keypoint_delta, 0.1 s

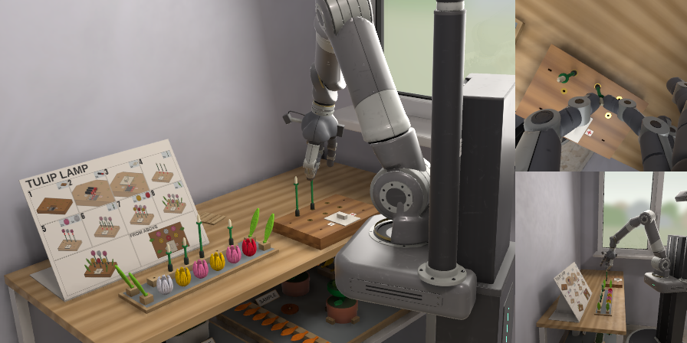R 113 662 1871, -18 98 12, 32 -6 94, 1, tips 0 -13 175, 30 94 176, 0 11 177, -30 94 176. Base. Camera 1608, -2 33 94, 100 6 0

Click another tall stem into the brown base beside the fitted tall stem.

R499511500502500505499500497t500513494i500500500m500481492 B500500500
